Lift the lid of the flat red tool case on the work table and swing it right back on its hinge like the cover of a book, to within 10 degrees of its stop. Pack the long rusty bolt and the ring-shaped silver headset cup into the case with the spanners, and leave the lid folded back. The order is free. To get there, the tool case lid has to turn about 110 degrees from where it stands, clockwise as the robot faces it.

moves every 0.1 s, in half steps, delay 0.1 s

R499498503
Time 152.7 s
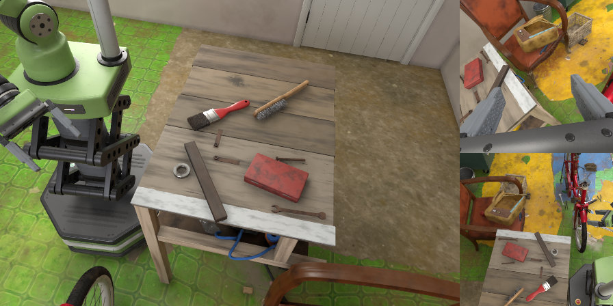C551 R417639361569555453435520427094e351553408

R499502503
R499512503e500514500
R501526502e501530502
R501540502e500544500
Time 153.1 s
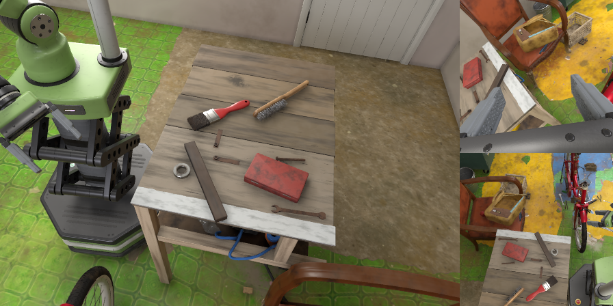C551 R417643361569556454435520427094e351556407

R499550503e496552493
R499550503e496552493
R499542503e500544500
R499538503e503542501
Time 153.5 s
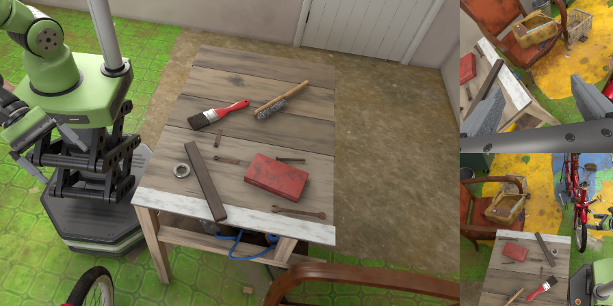C551 R417654361569555453435520427094e350567406

R499538503e502542499
R501538502e500540500
R498536501e501540502
R499538503e501540502
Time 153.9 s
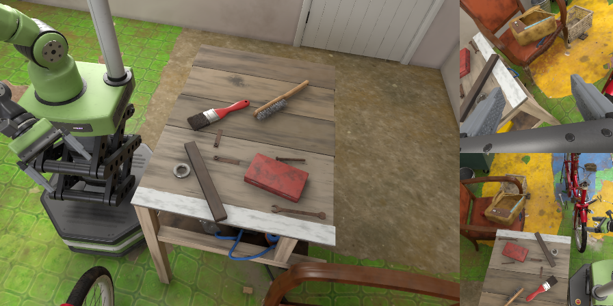C551 R417662361569555453435520427094e350576406

R499538503e501540502
R501532502e504536507
R498518501e509522514
hold
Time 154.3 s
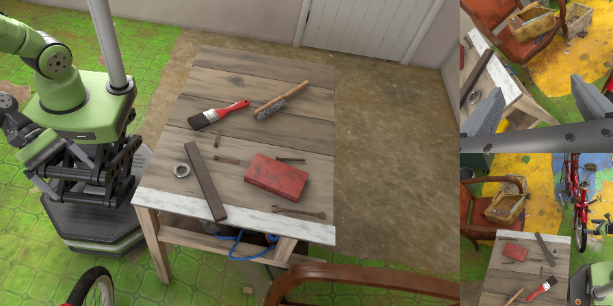C551 R417670361569556454435520427094e351583408

hold
R501498502
hold
hold
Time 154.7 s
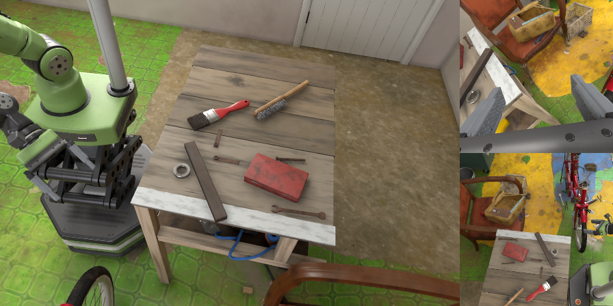C551 R417670361569556454435520427094e351583408

hold
Re476510504
Re458518506
Re453522505
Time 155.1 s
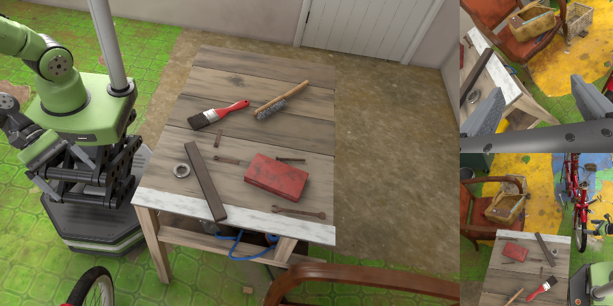C551 R417670361569555453435520427094e347585408

Re455522505
Re454526503
Re454530503
Re456534502
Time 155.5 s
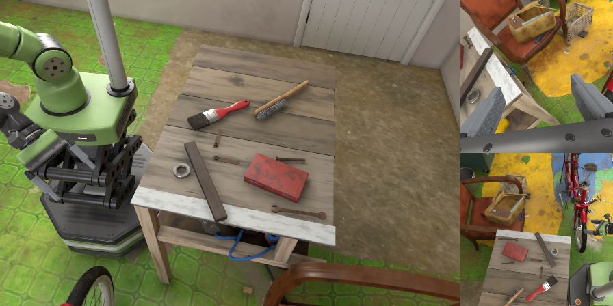C551 R417670361569555453435520427094e337590409

Re456538500
Re457540498
R516494499496498501500e487524486
R545488495489496506500e531498468
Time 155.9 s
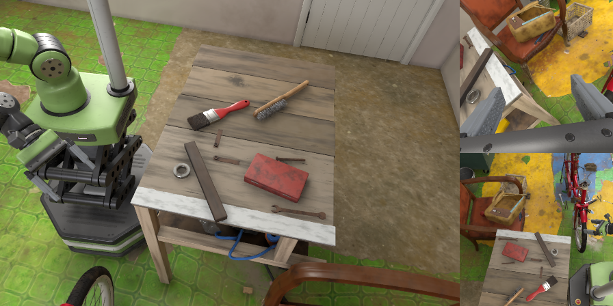C551 R418669361569555453435519427094e330597408

R574484494484496510500
R595482495479494513500
R607482497475492515500
R612482500473492514500
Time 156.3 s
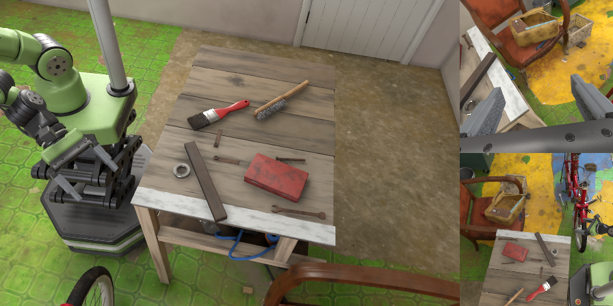C551 R437666359566554449437503422094e351590399

R609484505473492514500e643472480
R609486509474492515500e646478494
R611488515472492516500e650488506
R610490519472492516500e646500513
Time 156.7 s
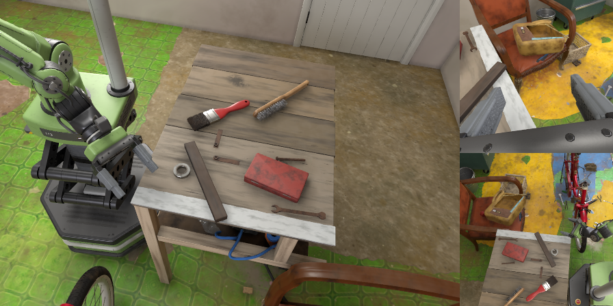C551 R461664361564550442443480420094e382586396

R608494524472492516500e642512519
R607498529472492516500e635522523
R607502533470492517500e630534527
R603506536470492517500e623544532
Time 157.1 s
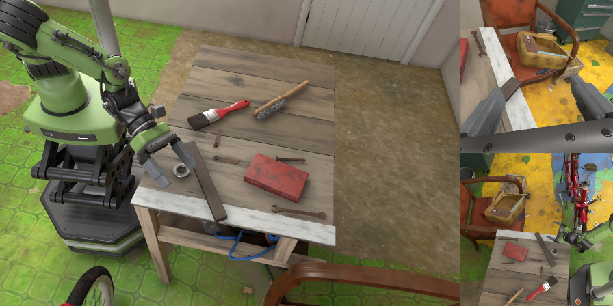C551 R488664367563544436454455424094e410590401

R601508542470492517500e614550537
R598512547470492517500
R597516549470492519500
R595518550470492519500
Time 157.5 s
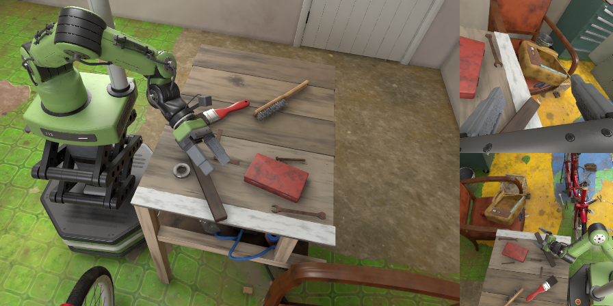C551 R507666376562538431464436432094e433600410

R593520555472492516500
R592522557472492516500
R588524561472492516500
R587526561472492516500
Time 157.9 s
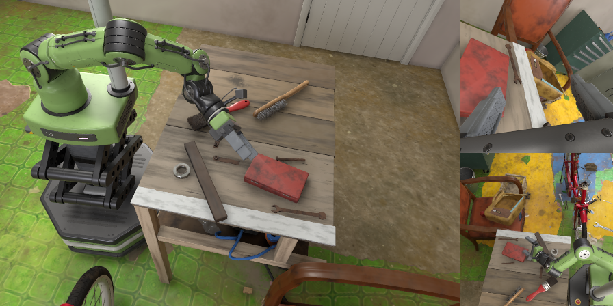C551 R528670388563530428476420445094e449614424

R583526563472492516500
R578528562474492515500
R568526557477492514500
R554520545480494511500
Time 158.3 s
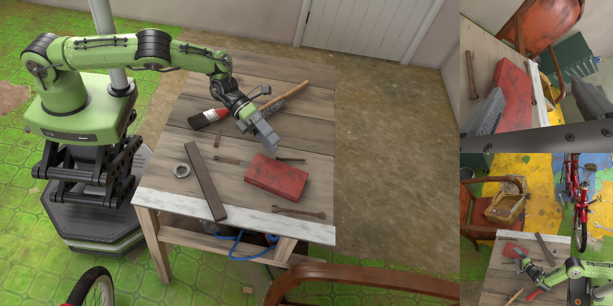C551 R545675401564523427488409460094e458630442

R531514528487496506500
R510508511
R499502498499498503500
hold
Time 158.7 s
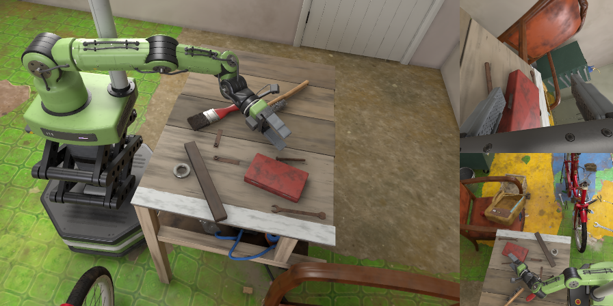C551 R549677405564521427491407466094e460637448

R497500497500500500500
R499510490
R500524475
R498526469
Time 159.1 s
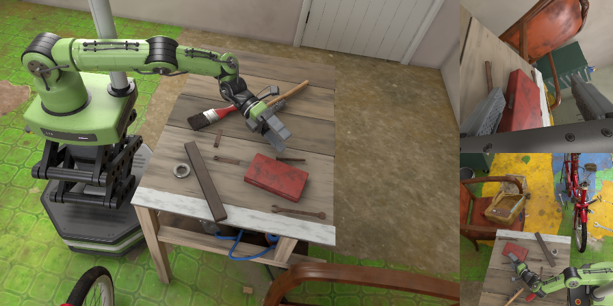C551 R549680403564521426491407466094e460639447

R495520474
R494510481
R492506484
R494504487
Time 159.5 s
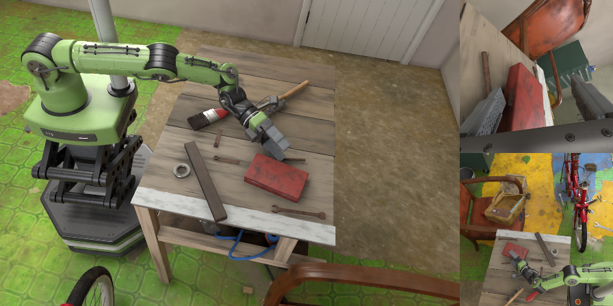C551 R549683398565521426491407466094e460641444

hold
hold
R496496499500500500460
R496496499500500500460
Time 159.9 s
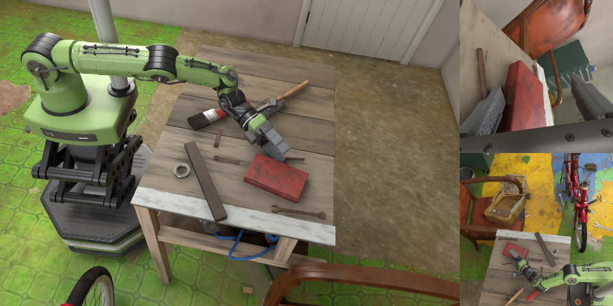C551 R548684397565521427491407465094e460641443

R497496499500500500460
R498496501
R498496501500500500460
R498496501500500500460
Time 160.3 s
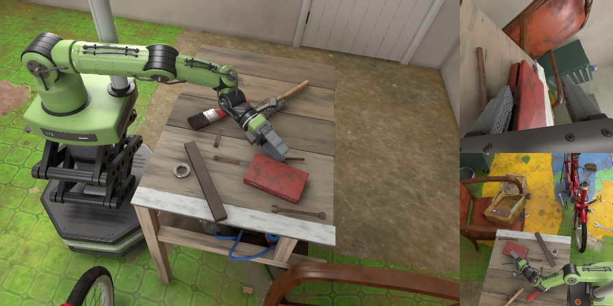C551 R548684397564522427492407465055e460640443

R498496501500500500460
R496496501500500500460
R496496501500500500469
hold
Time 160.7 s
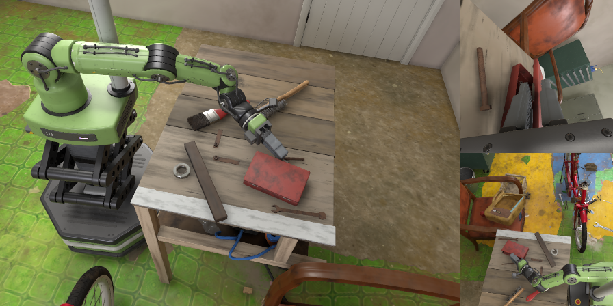C551 R548683397564522427492407465003e460640443

hold
R498498501
hold
hold
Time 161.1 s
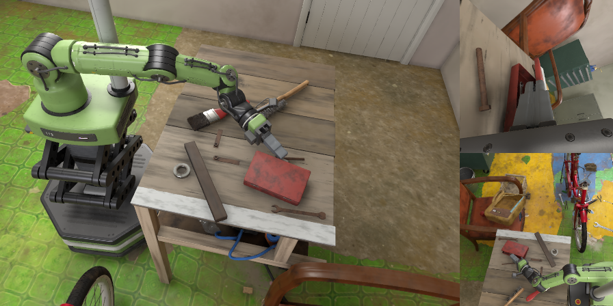C551 R548683397564521426491407466002e460641443

hold
hold
R496496501
R494494502
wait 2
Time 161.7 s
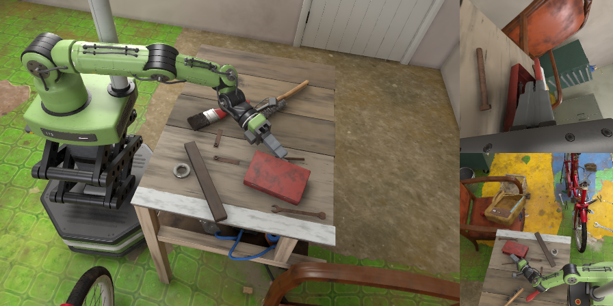C551 R548683397565521427491407465001e460640443

hold
R494490496506500494500
R491484492515500488500
R490476489524502483500
